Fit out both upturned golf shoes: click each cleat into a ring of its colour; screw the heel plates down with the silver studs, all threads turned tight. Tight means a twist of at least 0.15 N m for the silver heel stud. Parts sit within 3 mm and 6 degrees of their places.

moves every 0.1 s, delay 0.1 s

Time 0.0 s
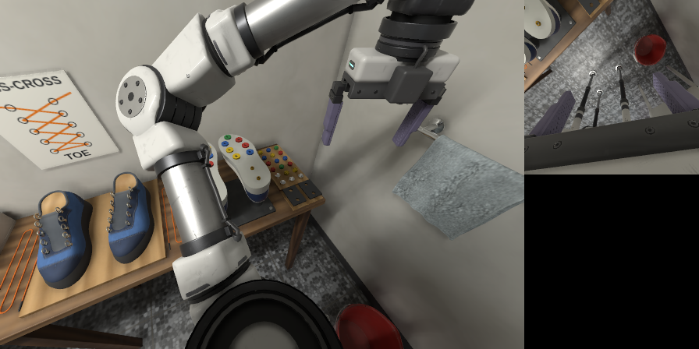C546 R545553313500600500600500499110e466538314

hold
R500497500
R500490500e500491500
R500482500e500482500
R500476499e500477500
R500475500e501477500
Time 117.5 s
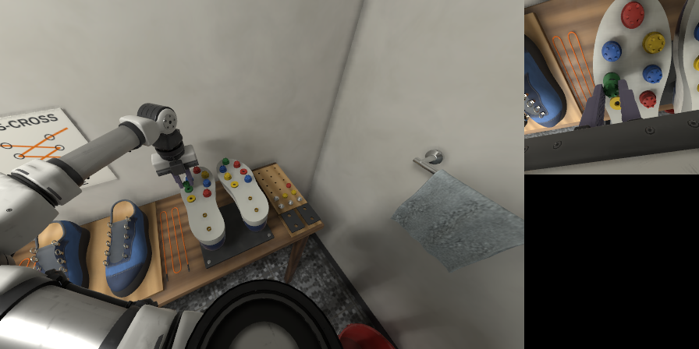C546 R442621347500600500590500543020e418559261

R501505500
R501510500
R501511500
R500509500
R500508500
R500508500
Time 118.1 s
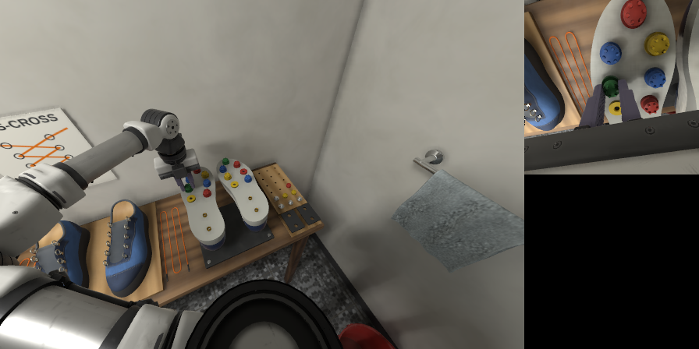C546 R443625347500600500590500543020e417561261

R500510500
R500514500
R500515500
hold
hold
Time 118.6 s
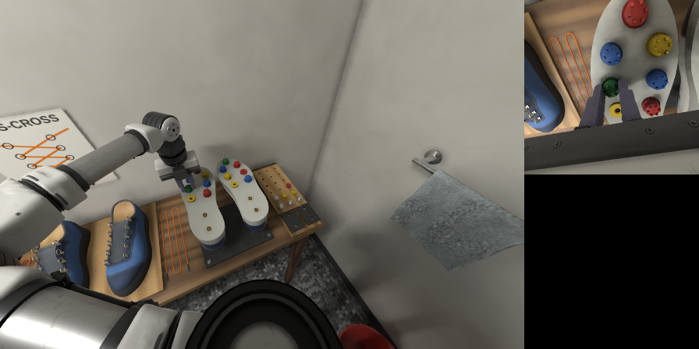C546 R442626348500600501590500543020e417562262

R500506500
R500500500
R500499500
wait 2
R500498501500500500513
hold
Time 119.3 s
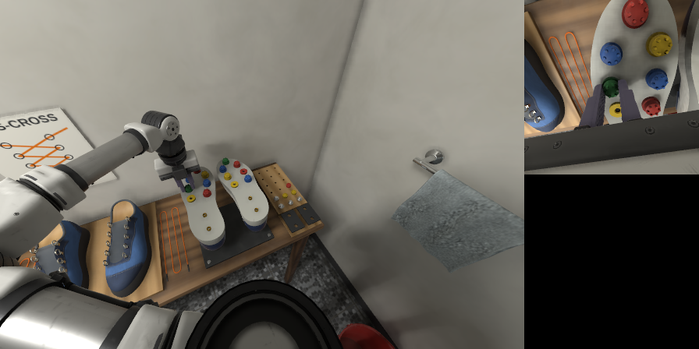C546 R442625347500600500590500543020e417561261

hold
R500499500
hold
hold
R502495501
R505486502
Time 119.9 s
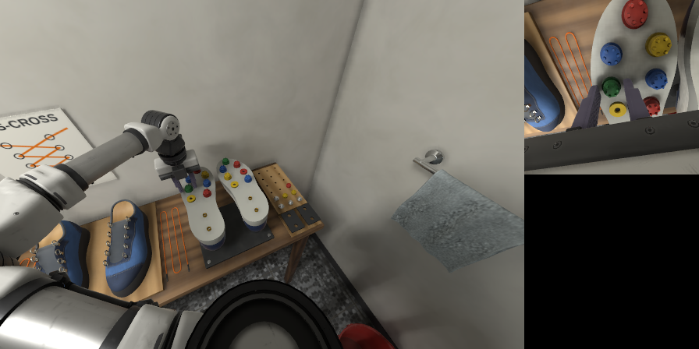C546 R442625347500600500590500543033e417561261

R516480506
R530481512
R543486517
R549492520e514489535
R552496521
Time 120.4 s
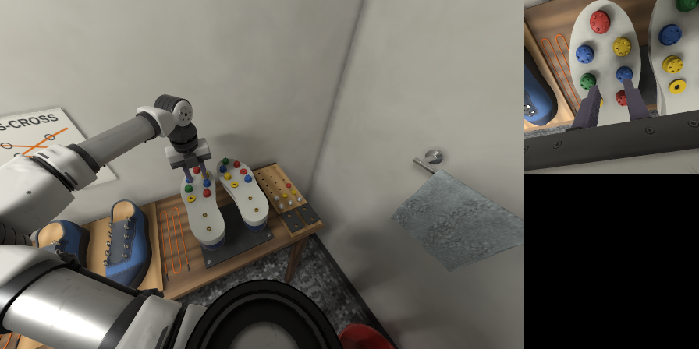C546 R454617352500600500590500543033e420557269

R553498522
R553499522
R553500521
R552500521
R552500521
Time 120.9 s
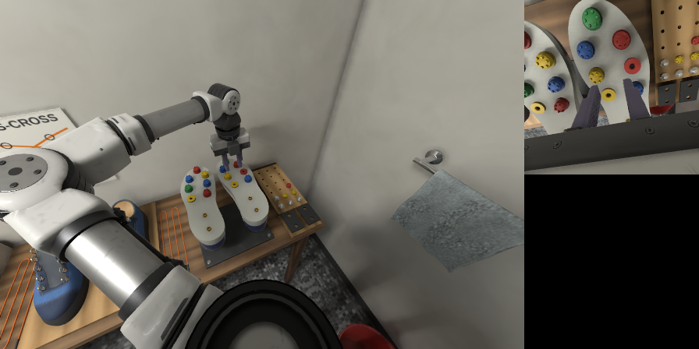C546 R482616363500600499590500543033e431554290

R553500522
R553500522
R552502521
R552505521
R550512520
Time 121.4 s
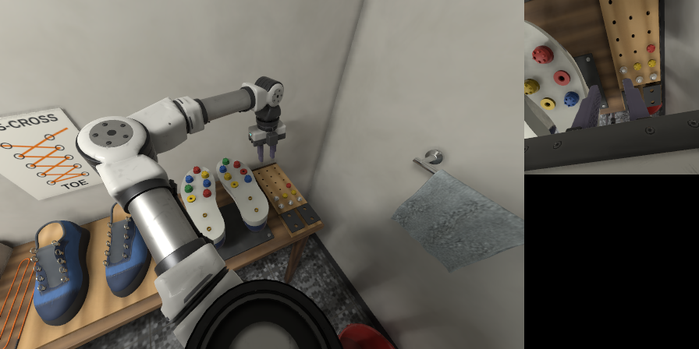C546 R510616375500600499590501543033e448554310

R546522518e535511527
R537535515e529516522
R525546511
R514553506
R506555503
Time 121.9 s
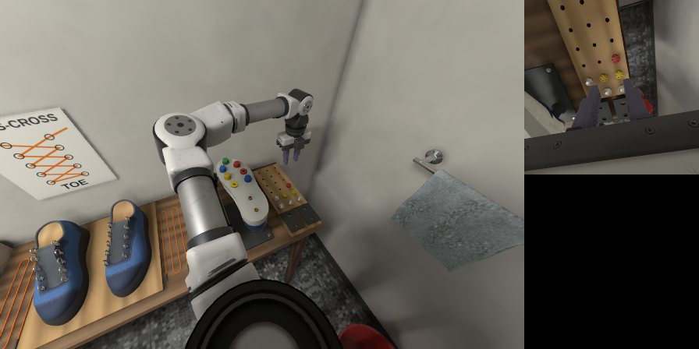C546 R530627383500600499590501543033e465562324

R501553501
R500547500
R500537499
R500525500
R499514500
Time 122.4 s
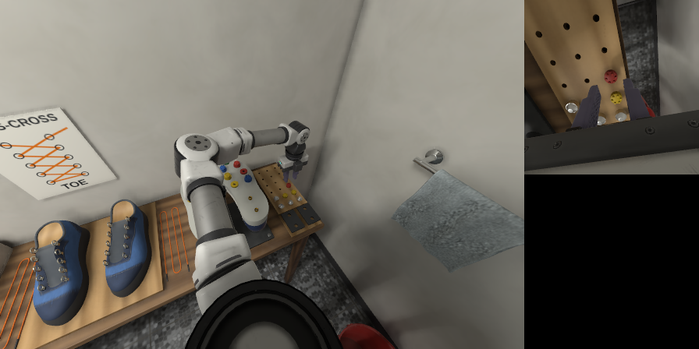C546 R533656384500600499590500543033e467575327

R500505500
R500501500
hold
hold
R499507500
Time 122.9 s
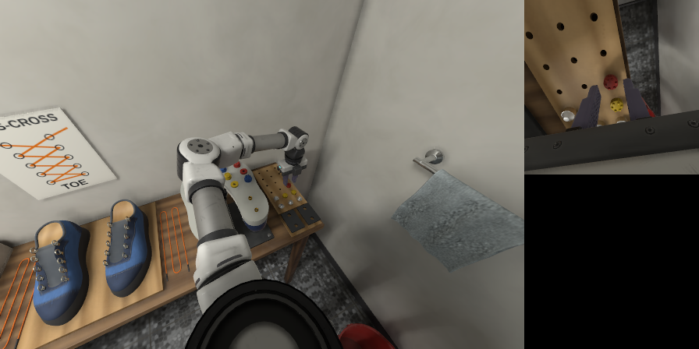C546 R533660384500600500590500543033e467577328

R499514500
R499514500
R499509500
hold
R500501500
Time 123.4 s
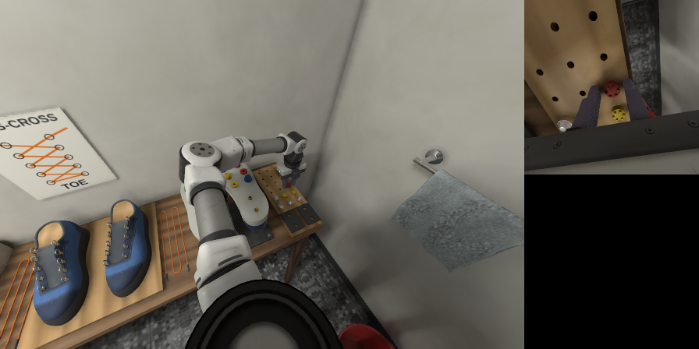C546 R533665384500600499590500543033e467580328

R500500500500500500467
hold
hold
hold
hold
hold
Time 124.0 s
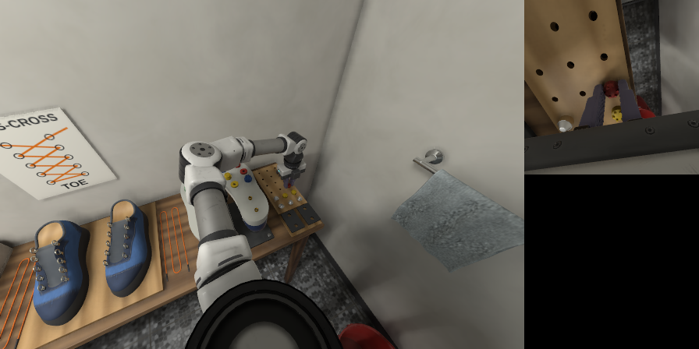C546 R533665384500600499590500543020e467580328

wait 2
R500489500
R500477500
R500463500
R500454500
R500446500
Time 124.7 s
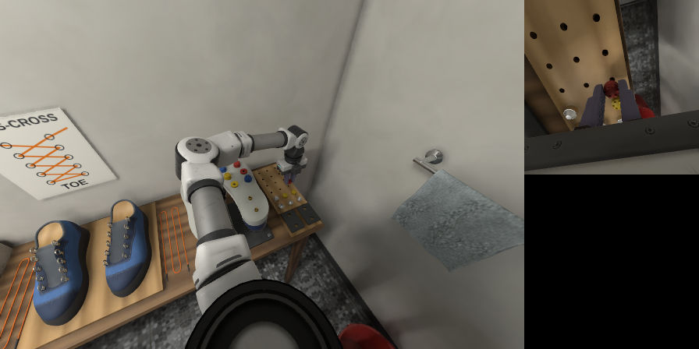C546 R532656384500600500590500543020e466575327

R499443500
R493443498
R485446495
R472455491
R461464487
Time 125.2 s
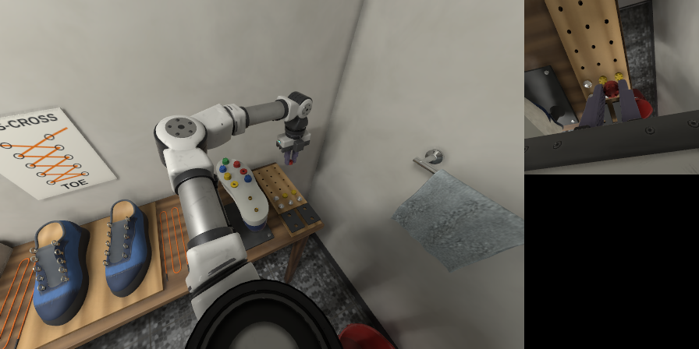C546 R529627383500600500590500543020e463560323

R452478484
R448489482
R445497481
R446501482
R452505484e471499469
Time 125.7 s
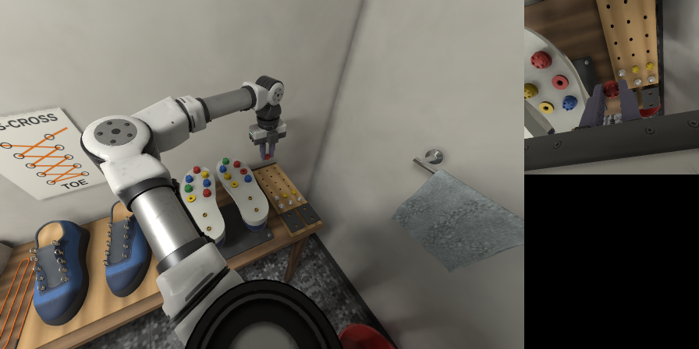C546 R505616375500600500590500543020e445554307

R460508486
R473510491
R485511495
hold
R499503500
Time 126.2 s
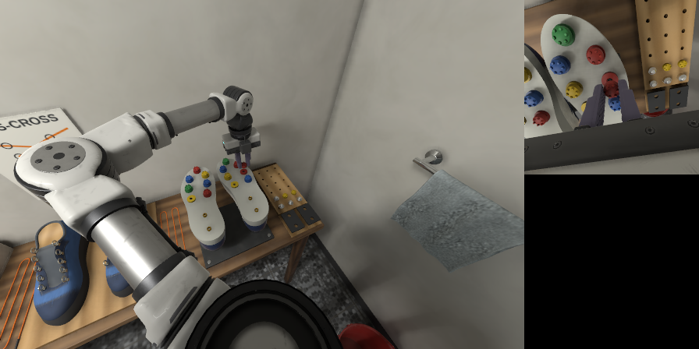C546 R487620369500600500590500543020e434556296

hold
R500500500
R500500500
R500505500
R500510500500500499500
R500511500
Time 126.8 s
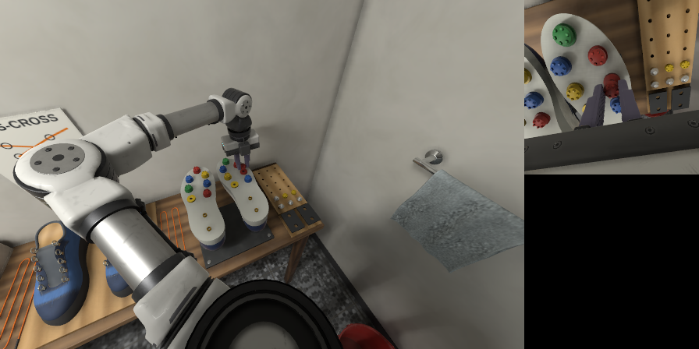C546 R486622369500600500590500543020e434556296

R500508500
R500507500
R500508500
R500510500
R500513500
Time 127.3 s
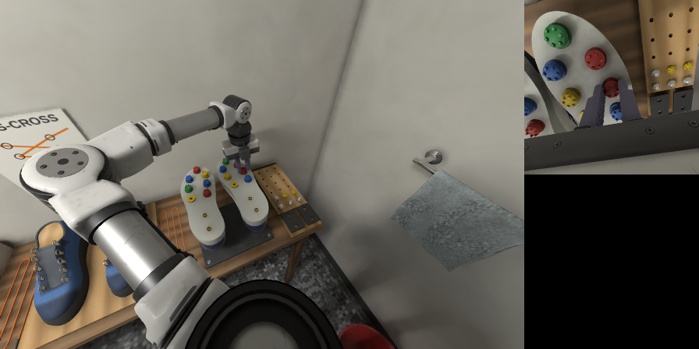C546 R486625369501600500590499543020e433559296

R500514500
hold
hold
R499506500
R500500500
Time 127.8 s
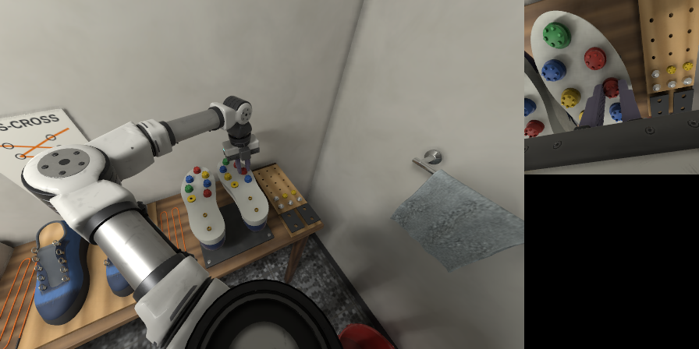C546 R486626369501600500590499543020e433559297

R500499500
R500498500
hold
hold
R500498500500500500513
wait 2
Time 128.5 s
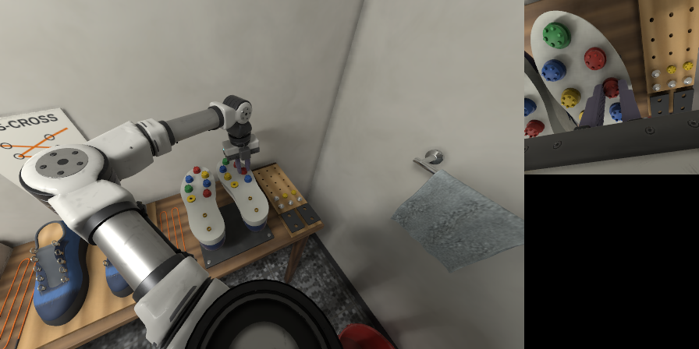C546 R486626368501600500590499543021e433558296

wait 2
R500501500
R501496500
R504487500
R514481501
R528481501
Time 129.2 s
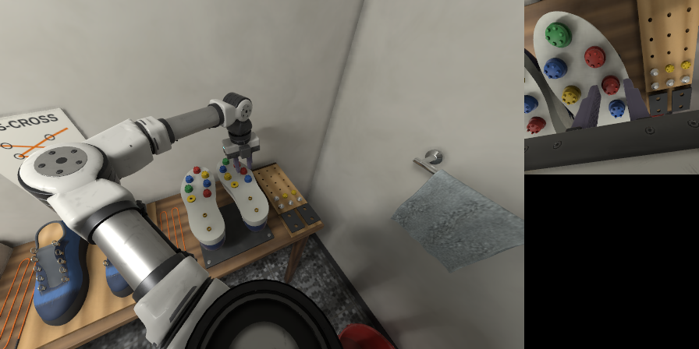C546 R487623368501600500590499543033e434557296

R541485501
R549491502
R551498502e524508529
R551506502e524513529
R547517502e524514527
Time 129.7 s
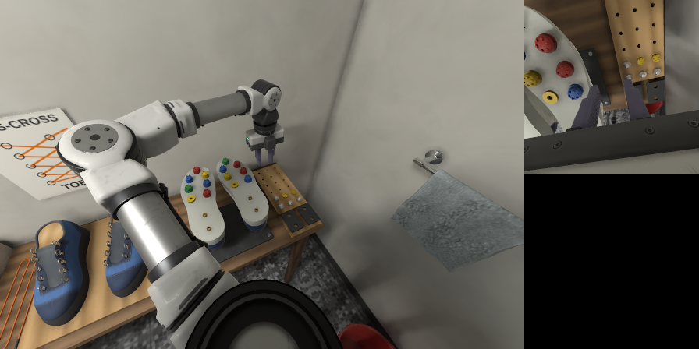C546 R508616369500600500590500543033e443555307

R540529502
R530539501
R519547500
R509550500500500500500
R503552500
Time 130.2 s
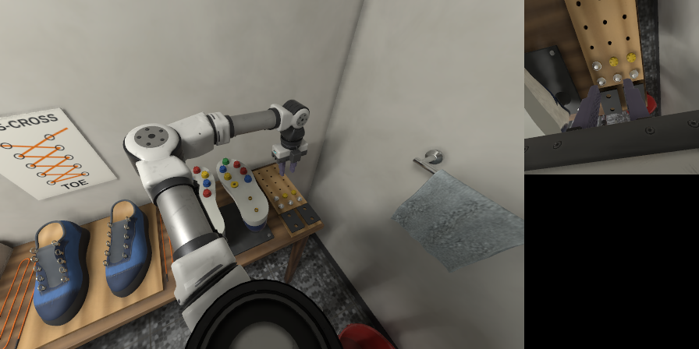C546 R526630370500600499590500543033e454564318

R501549500
R500543500
R500533500
R500523500
R500513500
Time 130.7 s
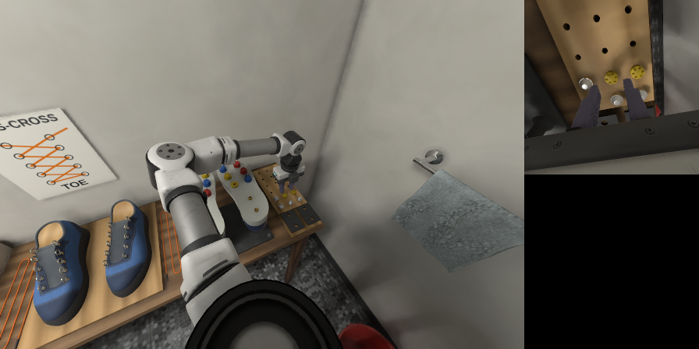C546 R528656370500600499590500543033e455576321

R499505500
hold
R500500500
hold
R500504500
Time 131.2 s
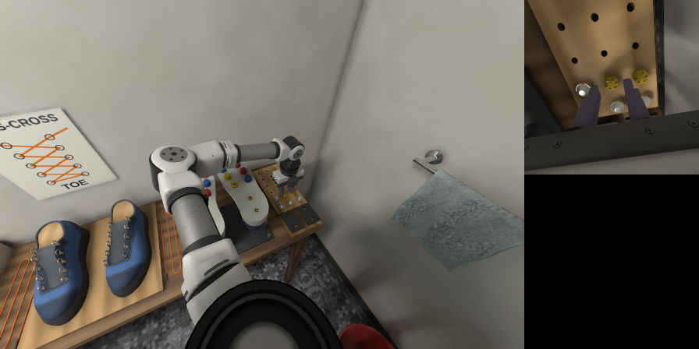C546 R528660370500600499590500543033e455578322

R500510499
R500513499
R500511500
R500507501
R500503500
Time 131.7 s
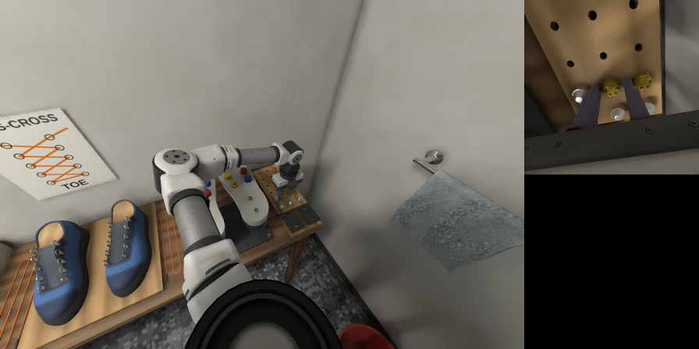C546 R528665370500600499590500543033e456580322

hold
R500500500500500500467
hold
hold
hold
hold
